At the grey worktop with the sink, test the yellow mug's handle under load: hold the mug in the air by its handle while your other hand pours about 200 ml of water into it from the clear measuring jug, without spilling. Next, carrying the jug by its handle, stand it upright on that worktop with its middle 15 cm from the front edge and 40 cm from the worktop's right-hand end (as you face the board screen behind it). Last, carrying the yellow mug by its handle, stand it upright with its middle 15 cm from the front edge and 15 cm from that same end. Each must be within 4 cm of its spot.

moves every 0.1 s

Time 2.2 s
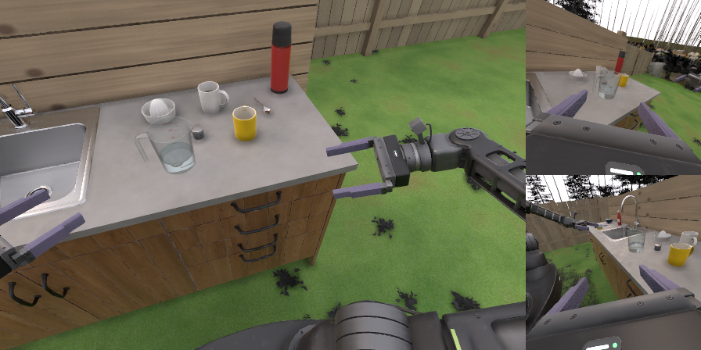C548 R541618354406533504501490599110e613585267 L398617330550518585586499449110e399564207

hold
R500499500
R501495503501502499500
R503488508503504498500
R505480513504507497500e491482493
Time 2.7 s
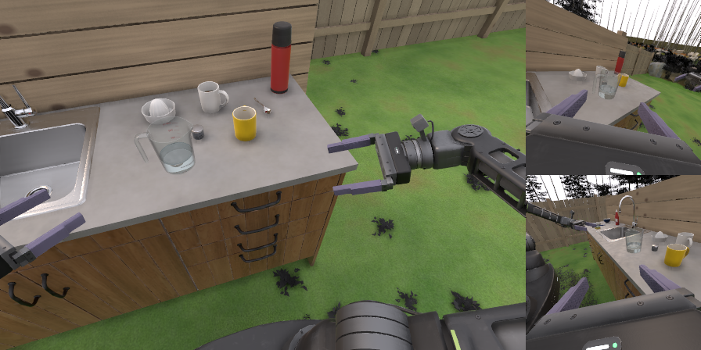C548 R541617355406534507503489599110e613583267 L398617330550518585586499449110e399564207

R506473518505509496500e486474492
R504467521507511495500e482471491
R501463525508512495500e478468492
R497460528508512494500e473465495 L500499499
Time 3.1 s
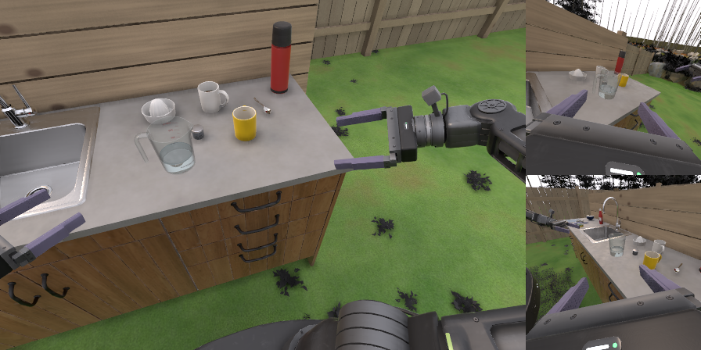C548 R543602365412539526519478596110e605570263 L398617330550518585586499450110e399564207

R491459532508512494500e467463499
R483463535508512494500e463464504
R475470538506512494500e460466510
R467479541504510495500e458470518
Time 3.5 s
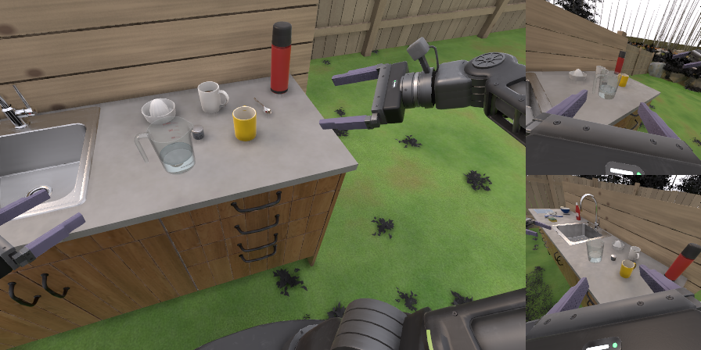C548 R536586381423544546532465588110e588554265 L398617330550518585586499450110e399564207

R461491544503509496500e458476526
R458505546501509498500e460482532
R458518546498508500500e463489537
R460531544496508502500e468497541
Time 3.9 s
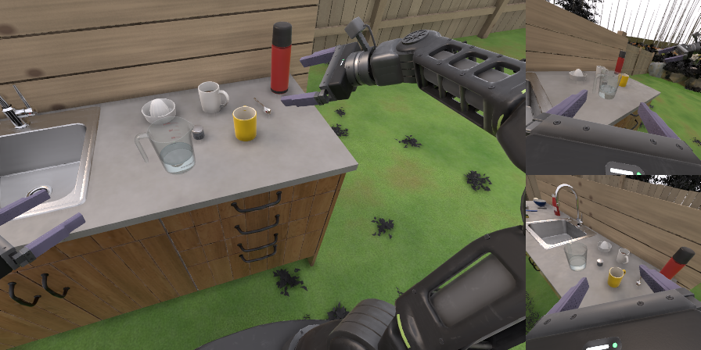C548 R518588401431547555541464583110e570545280 L398617330550518585586499450110e400564207

R463541541495508504500e474504543
R468547537493508505500e480509543
R473550532492508506500e486513541
R479551526491508507500e491517538
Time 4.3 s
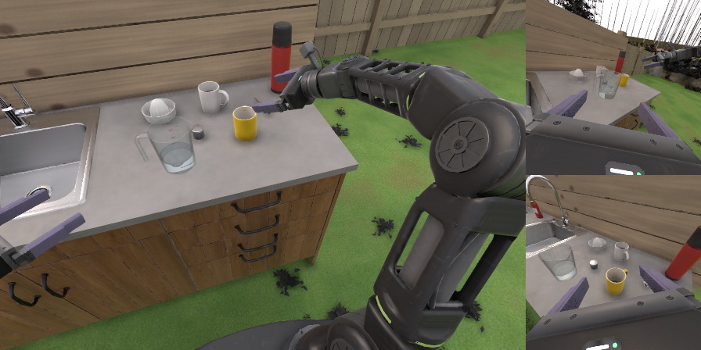C548 R504605416434549557551474582110e560549299 L398617330550518585586499450110e400564206

R484548521491509508500e496518533
R488543516492508508500e499518528
R492536511493507507500e501517522
R495529508494506505500e502514517
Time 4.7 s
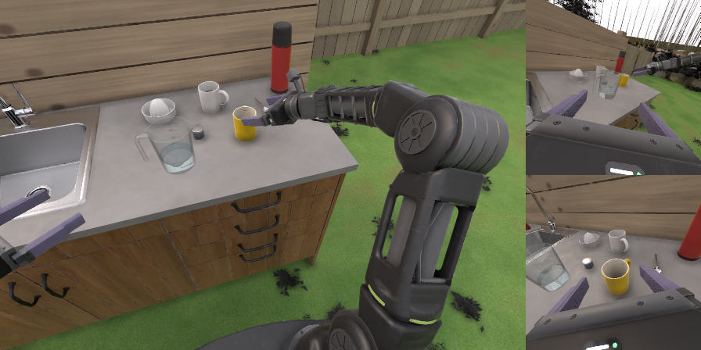C548 R496628426435550558564494577110e559557313 L398617329550518585586499450110e400564206

R498521505496505503500e502510512
R499512502498503502500
R500504500499501501500
hold
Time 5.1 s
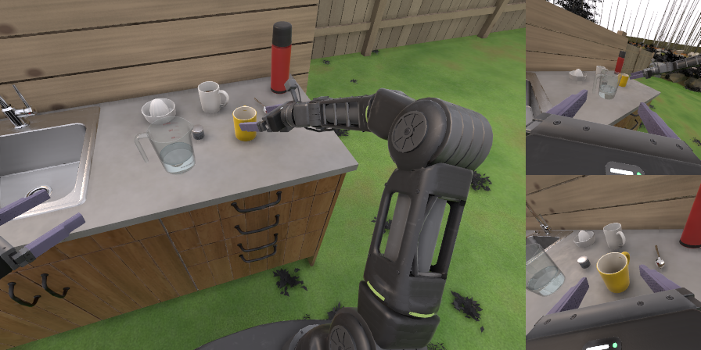C548 R495635428436550559568500573110e559560316 L398617329550518585586499450110e400564206

hold
hold
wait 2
R501498498
hold
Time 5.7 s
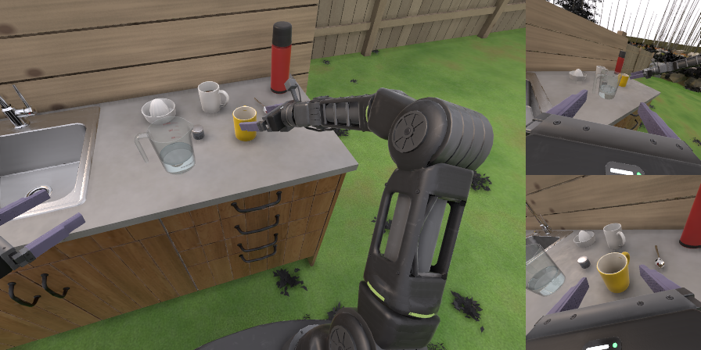C548 R495635427436550559568500574110e559560316 L398617329550518585586499449110e400564206

R501499499
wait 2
R498502502
R494506506
R489509510
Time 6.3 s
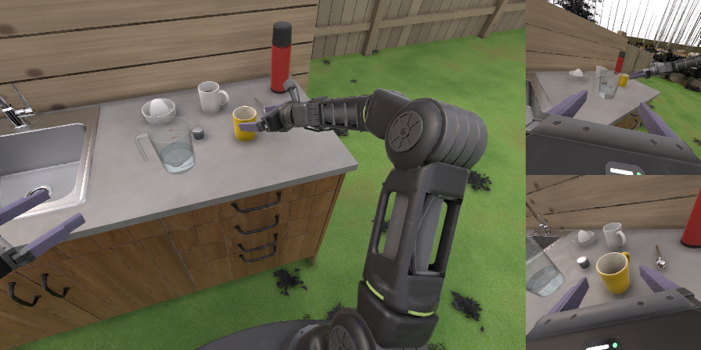C548 R494636429436550559568500574110e558562318 L398617329550518585586499450110e400564206

R486512513
R485513514500500501500
R485512514
R486510512
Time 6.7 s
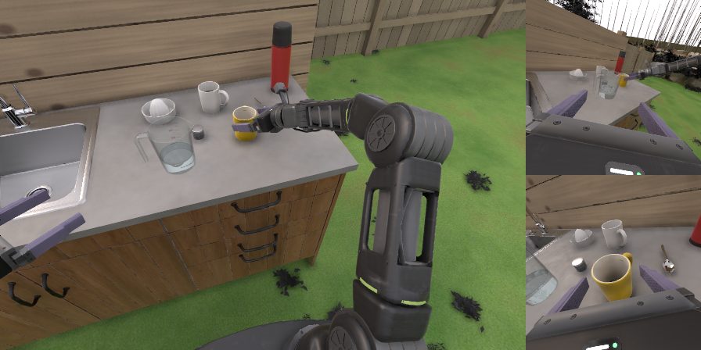C548 R487642435436550558568501574110e554568325 L398617329550518585586499450110e400564206

R488509511
R492506508
R495503505
R498501502
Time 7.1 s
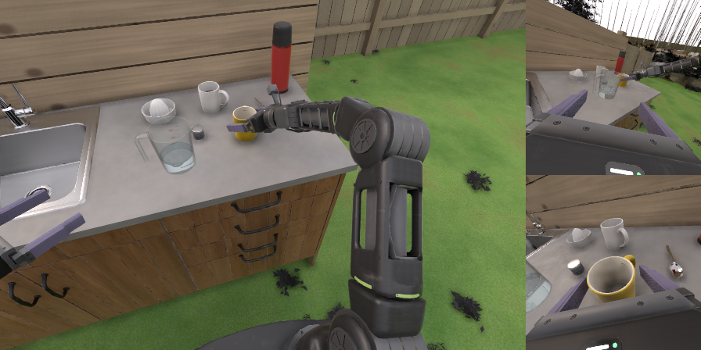C548 R483645439436550558568500574110e551572328 L398617329550518585586499450110e400564206

R500500500
hold
R501499499500500500460
R501499499500500500460
R500499499500500500460
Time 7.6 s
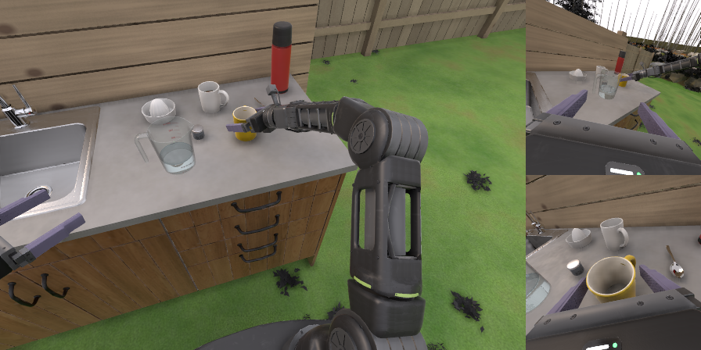C548 R483646439436550558568500574109e551573328 L398617329550518585586499449110e400564206

R500499499500500500460
R501499499500500500460
R501499499500500500460
R501499499500500500460
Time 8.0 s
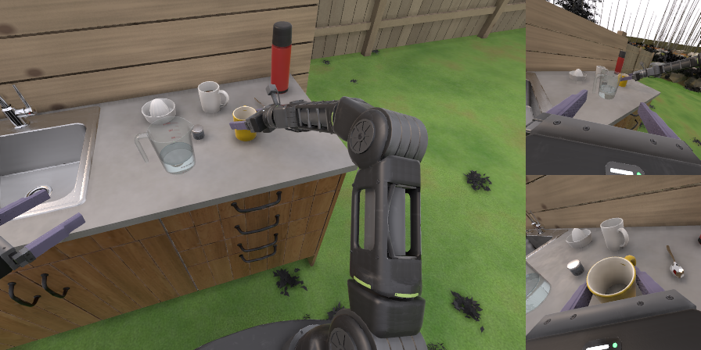C548 R483646439436550558568501574079e551572328 L398617329550518585586499449110e400564206

R501499499500500500490
R501499499501500500490
R501499500501502500490
R502499501500506500500
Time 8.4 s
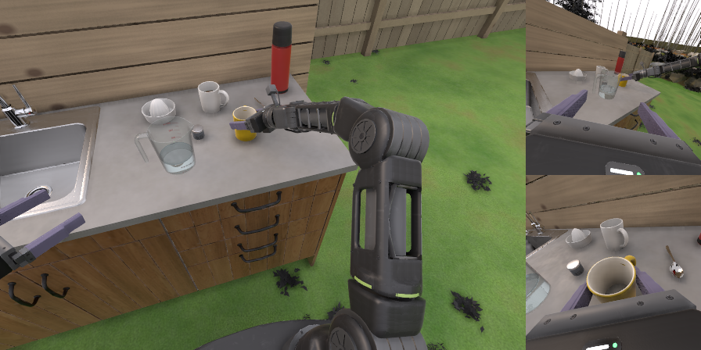C548 R483646439436550559568500573079e551572328 L398617329550518585586499449110e400564206

R502499501500510500500
R502502500500512500500e514502499
R502506497498511499500e526512503
R503502500499511500500e528518505
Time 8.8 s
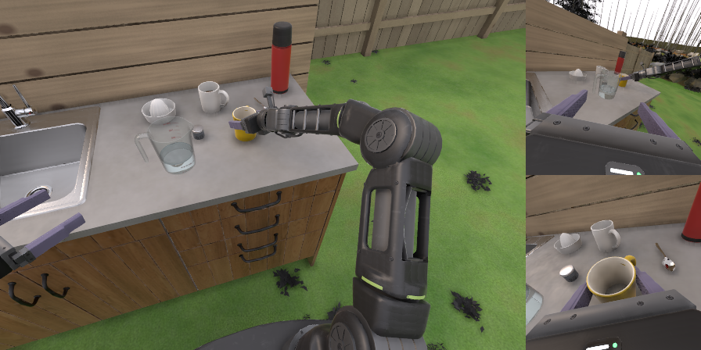C548 R483646440448551569580500560079e558573328 L398617329550518585586499449110e400564207

R503500502501511501500
R503499503501512500500
R503499502500514500500
R504499501500516500500
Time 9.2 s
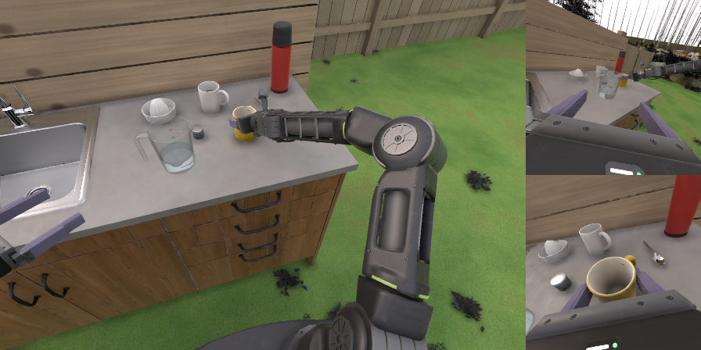C548 R484645441462550578590500544079e562578330 L398617329550518585586499450110e400564206

R504499501500517500500
R503499499500516500500
R503499499500515500500
R503499500500511500500
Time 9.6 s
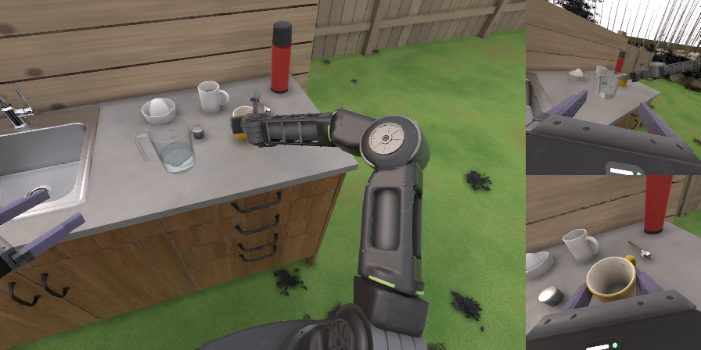C548 R486645441483550585598500520079e557579332 L398617329550518585586499450110e400564206

R502499500500507500525
R502499499500504500500 L501499499
hold
hold
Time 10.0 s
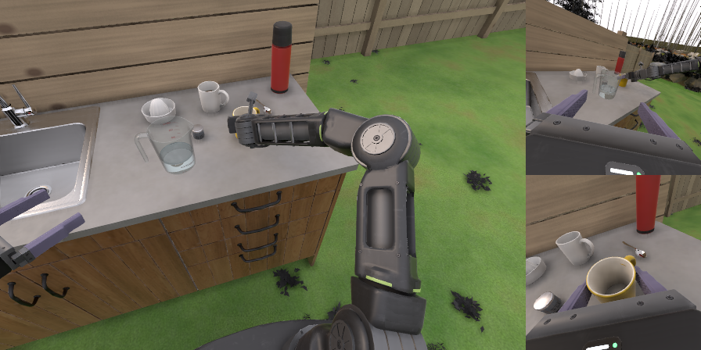C548 R486645441489550586599500513088e554580332 L398617329550518585586499450110e400564206

hold
hold
hold
R501496495
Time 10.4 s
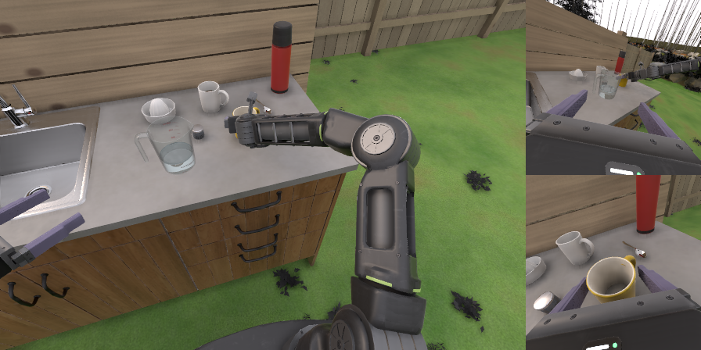C548 R486645441489550586599500513104e554580332 L398617329550518585586499449110e400564206

R502493489
R504488480
R505484472
R505482469
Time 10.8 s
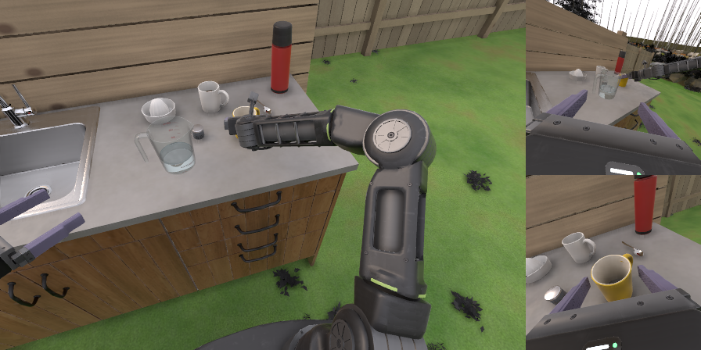C548 R487641435489550586599500513104e558573328 L398617329550518585586499449110e400564206

R506482472501498501460 L501499499500500500460
R509486482501494501460 L501499500500500500460
R513491493502490501460 L501499500500500500460
R516495501503487502500 L502500500
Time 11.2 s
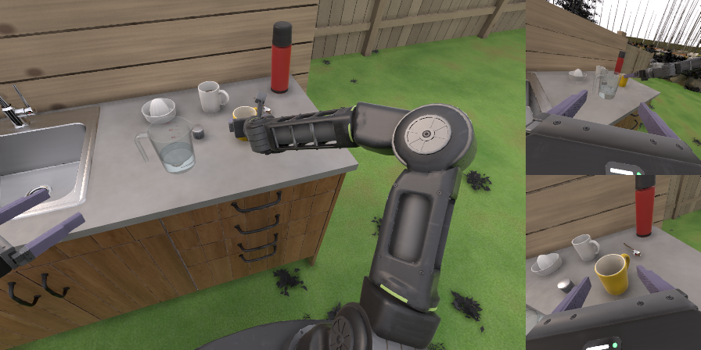C548 R490635425483549586598501519099e565566320 L398617330550518585586499449110e400564207

R517497505503485503460 L502500500500500500460
R518497507504484503460 L502499500500500500460
R518497507504484502460 L501499500500500501460
R518498506504484502460 L501500500500500501460
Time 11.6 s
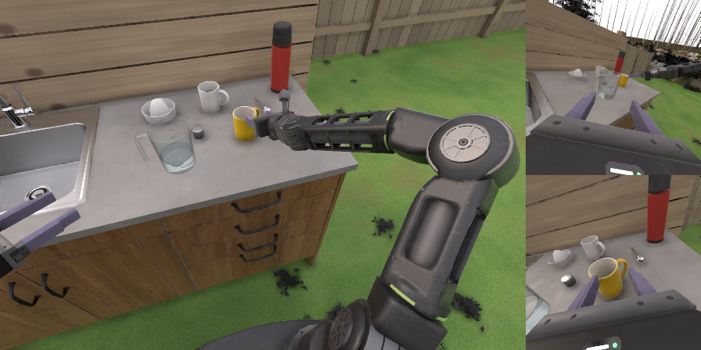C548 R498633428459543581590502544059e576568315 L399617330550518585586499449070e400564207

R517498506504483503467 L501500500500500500462
R516499509504484503500 L501499500
R513501512504485502500 L501499500
R507506515503486502500 L501499500
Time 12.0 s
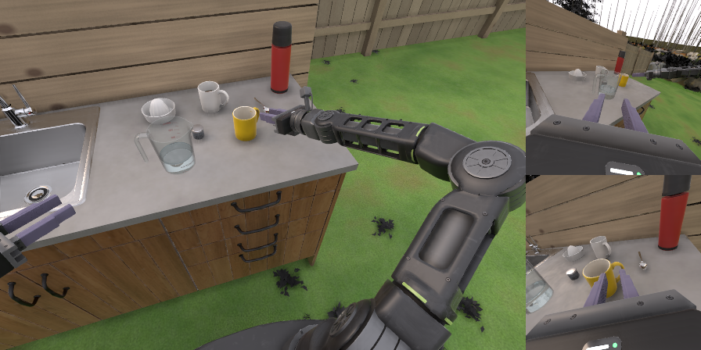C548 R504634431442538572578502562027e589582317 L399617330550518585586499449039e399564207

R501511519503488502500 L501500500
R497513521503488502500 L501500500
R497514521503489502500 L501499500
R498511517503491502500 L501499500
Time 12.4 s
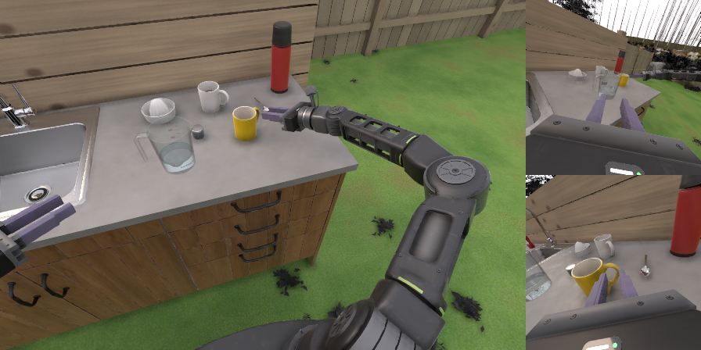C548 R504640441426533559563501578026e588598326 L399617331550518585586499449032e399564207

R499507511502494501500 L501500500
R499503505501497501500
hold
hold
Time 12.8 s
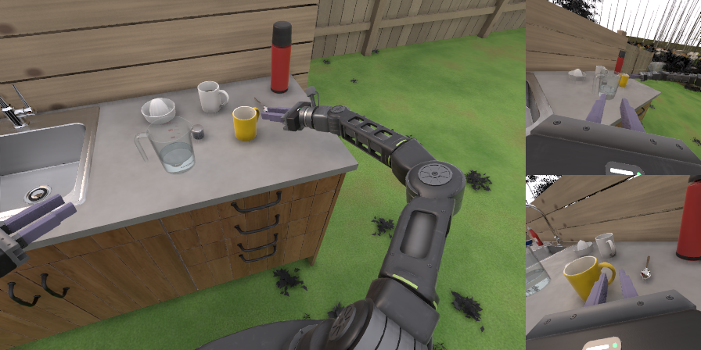C548 R504642445422530555558500582026e585604329 L399617331550518585586499449032e399564207

hold
hold
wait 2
L501498498
hold
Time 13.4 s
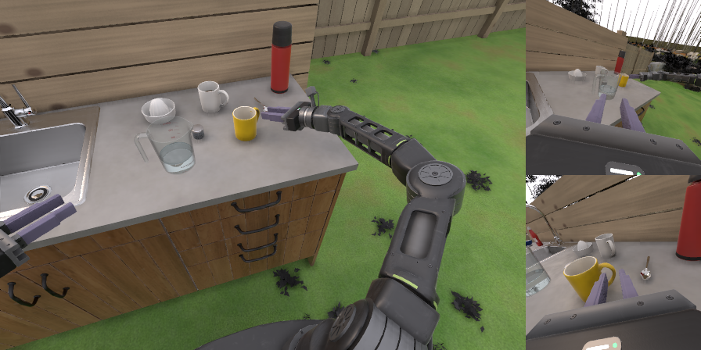C548 R504642445422530555558500581026e585604329 L399617331550518585586499449032e399564207

hold
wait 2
L500499500500499500500
L498499501499498501500
L497498502498498503500
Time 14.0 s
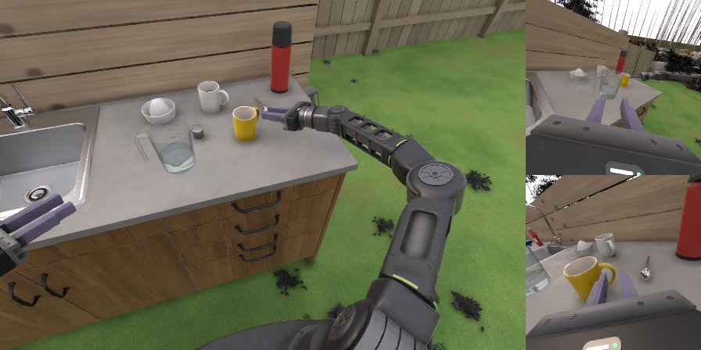C548 R504642445422530555558500581026e585604329 L399617331549519585587499450032e400564207

L496497504497497504500e506493501
L495497506496496505500e507493501
L494496508495495506500e510490503
L493496510495494507500
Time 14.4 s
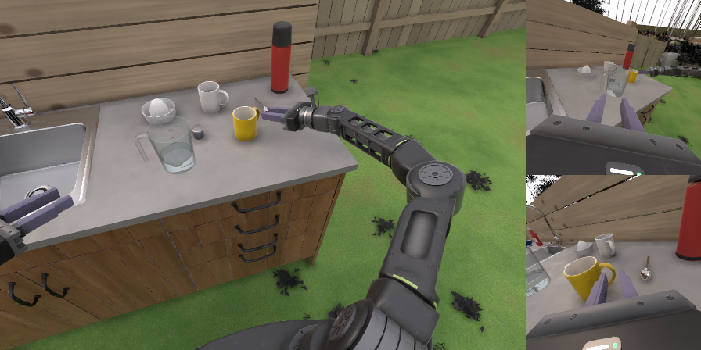C548 R504642445422530555558500581026e585604329 L396616335541529587590504456032e403560208

L492497511494493508500
L492497513494492508500
L493498515493492508500
L494499516493491508500e516485515
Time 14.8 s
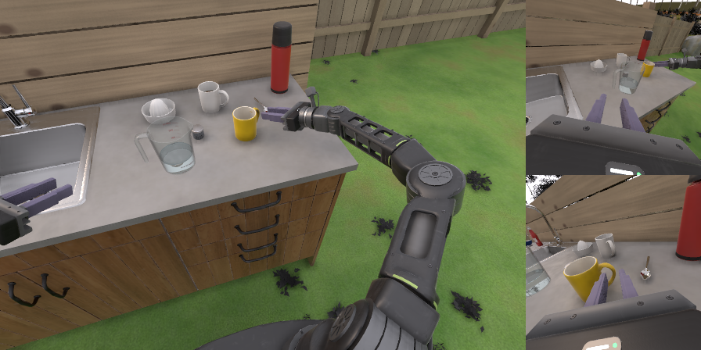C548 R504642445422530555558500581026e585604329 L393615342526543587594511466032e410554212

L494501518493490509500e517485517
L496504519494491509500e515487519
L498505520494491508500e513488522
L500508521494490507500e511490523
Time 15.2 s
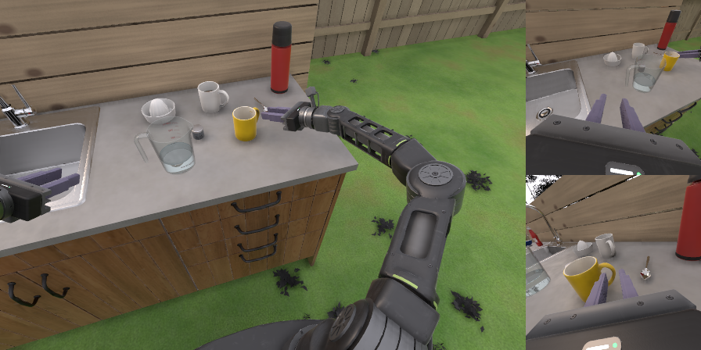C548 R504642445422530555558500581026e585604329 L391618351508554584596520479032e416548221

L503510522496491506500e509492525
L506512523497491505500e507494527
L508514523497491504500
L511515522498492503500
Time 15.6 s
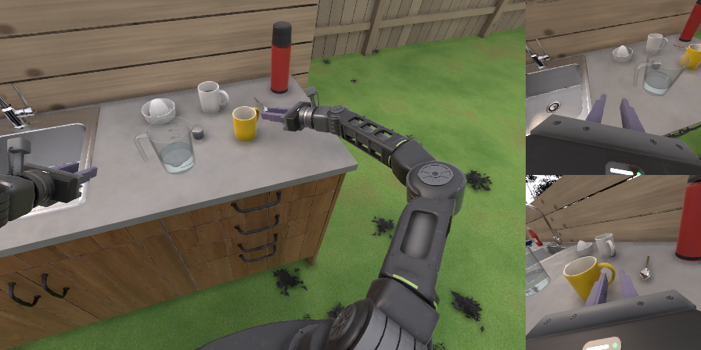C548 R504642445422530555558500581026e585604329 L394624362492559581596526490032e419545233

L513515522500493501500
L515516521501493500500e496503526
L517515519502494498500e492506523
L517514518503493496500e490507522
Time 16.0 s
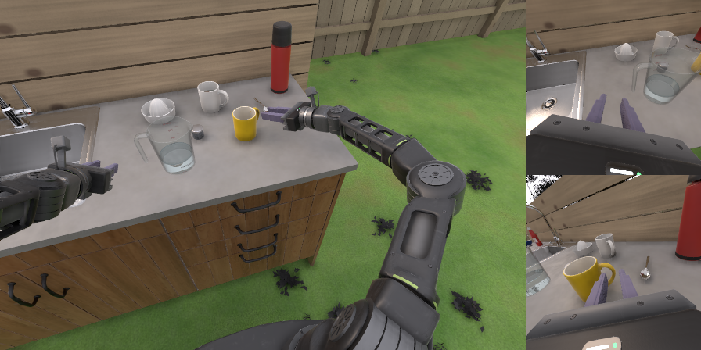C548 R504642445422530555558500581026e585604329 L400632371485558580597524501032e418546244

L519510517504494496500e490508520
L518507515504494496500e489509517
L516505513505494495500e488509515
L514502511505495494500e487509513
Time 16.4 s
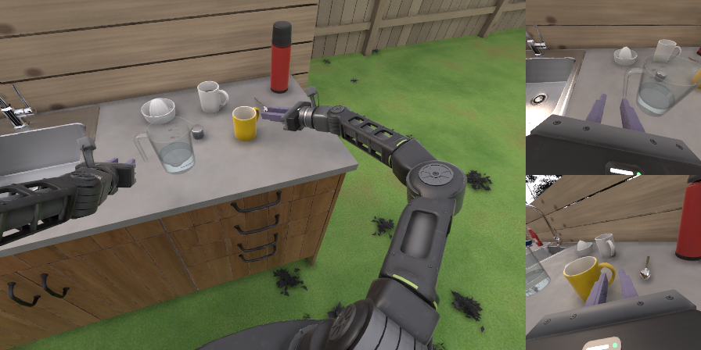C548 R504642445422530555558500581026e585604329 L408635378481554582598516512032e413550252

L513499509505495493500e487509510
L510498508505495494500e488509508
L509497506505496494500e489509507
R500499499 L507495505505496495500e490508505
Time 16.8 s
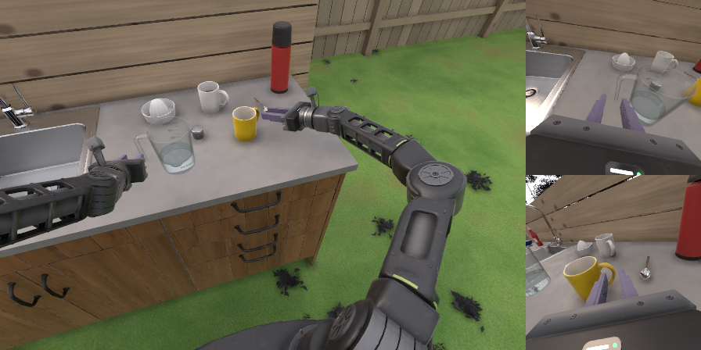C549 R504642445422530555558500581026e585604329 L412635381480550584598506520032e408554255

L505495504504497496500e492507504
L503496502503498496500e494506503
L502496501503498497500
L501498500
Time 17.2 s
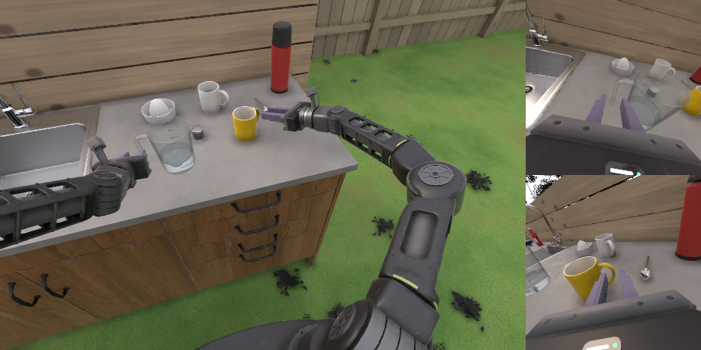C548 R504642445422530555558500581026e585604329 L414633383479547586597500524032e405556256

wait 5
L499499498
hold
hold
hold
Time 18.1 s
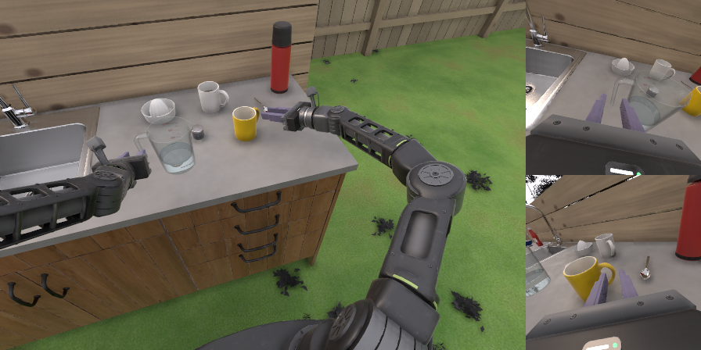C548 R504642445422530555558500581026e585604329 L413633383479547586597500523032e405556256

R497500500 L499501502
R494501502500501499500 L498503506
R491503504 L497506511
R489503505500501500500 L496507514500501500500
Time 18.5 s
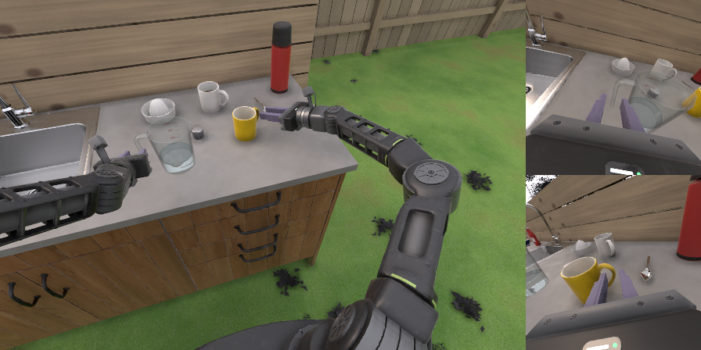C548 R502643446423531556559500581026e583604330 L413634385479547586597500523032e404558259

R489504506500501500500 L496508515
R488503506 L496507514
R490503506 L496506513
R490503506 L497506512
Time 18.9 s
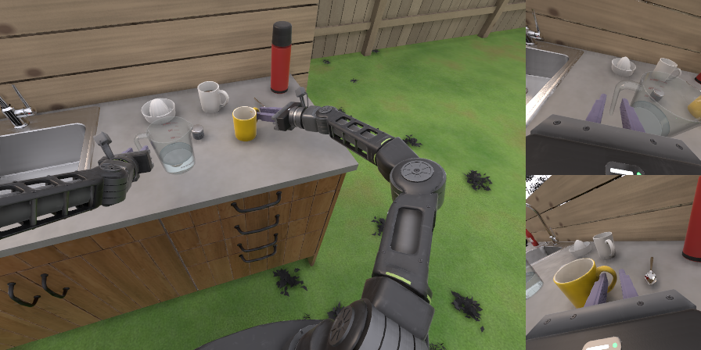C549 R497645449423531556559500580026e579606333 L411638393480547586597500523032e401563265

R491503506 L497506510
R491503505 L497506509
R493501503 L498504507
R496500502 L499502505
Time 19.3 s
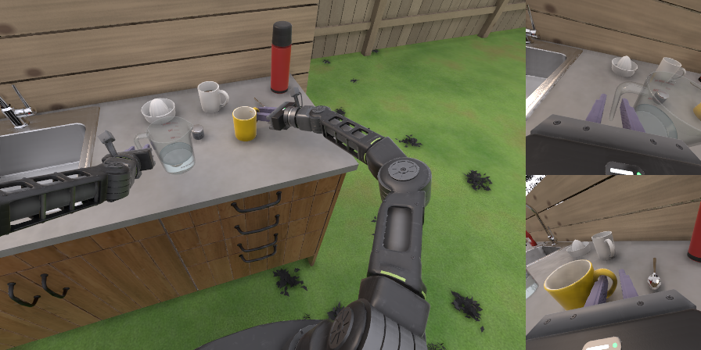C549 R493647451423531556559500580026e574608335 L410641397480547586597500523032e400566269

hold
hold
R499499498500501500474 L500499499501500500468
L500499499
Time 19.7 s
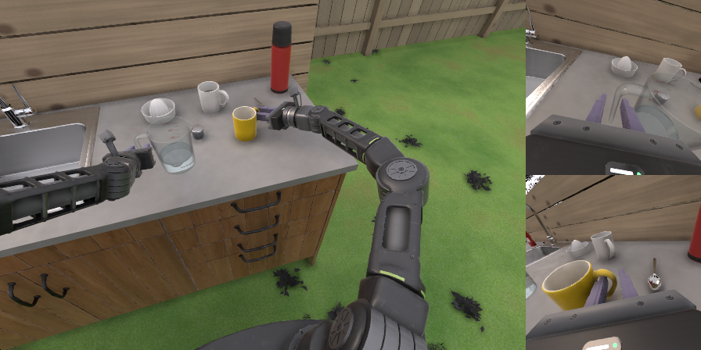C549 R492647452424531557560500580026e574608335 L410642398480547586597500523032e400567270

hold
R500498499
hold
hold
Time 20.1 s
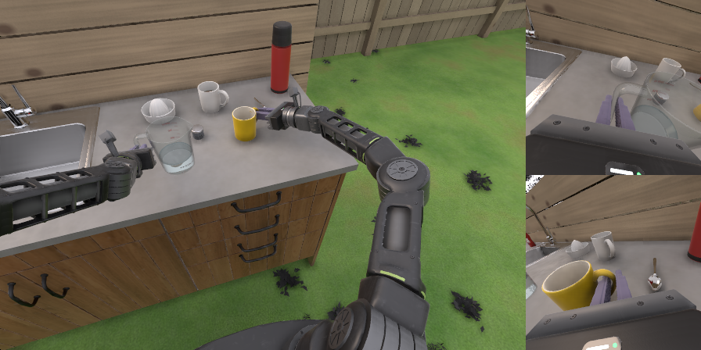C549 R492647452424531557560500580013e574608335 L410642398480547586597500523011e400567270

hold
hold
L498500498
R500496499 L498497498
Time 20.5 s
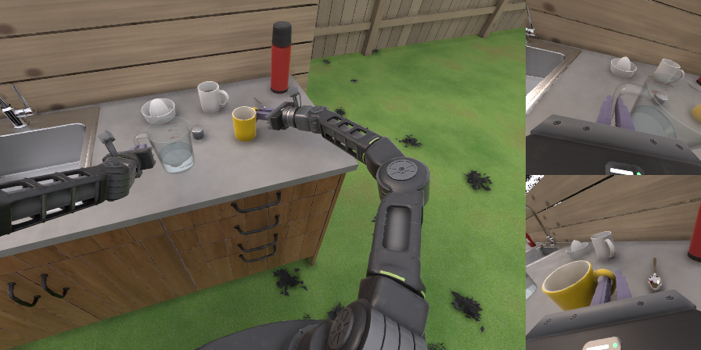C549 R492647452424531557560501580013e574608335 L410641398481547586597498523010e399567269

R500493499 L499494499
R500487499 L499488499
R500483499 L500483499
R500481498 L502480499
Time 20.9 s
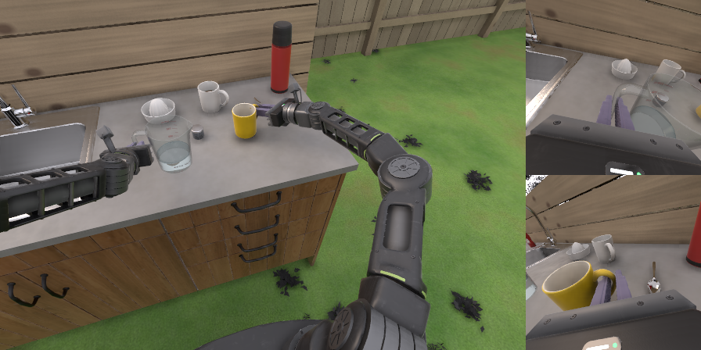C549 R492644452424531557560500580013e574605335 L409639398479547586597502523010e402564268

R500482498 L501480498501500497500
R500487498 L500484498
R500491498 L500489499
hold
